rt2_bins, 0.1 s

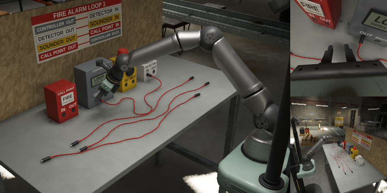R 703 281 99, 51 24 -83, 42 -91 0, 32. Camera -378 1215 857, 58 -67 -47, -76 -66 0

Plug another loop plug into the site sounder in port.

0 123 138 129 128 129 141 181
